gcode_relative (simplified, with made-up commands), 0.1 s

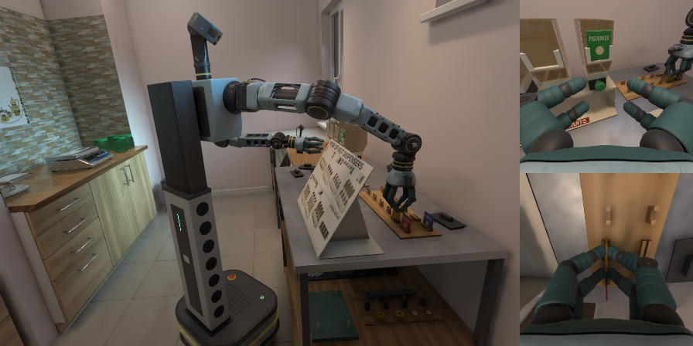R 298 -683 63, -5 4 -100, 72 -69 -6, 0, tips 19 -7 131, 19 7 131, -19 7 131, -19 -7 130. L 480 -276 196, 42 -90 -14, -91 -42 0, 48, tips 19 32 115, 19 -32 115, -19 -32 115, -19 32 115. Base. Camera -611 -977 494, 66 69 -30, 70 -71 -9

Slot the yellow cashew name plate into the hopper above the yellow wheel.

T1 G91 G1 X-0.1 Y0.0 Z6.3
T2 G91 G1 X0.0 Y0.0 Z0.0 A0.0 B0.0 C0.0 S47.4
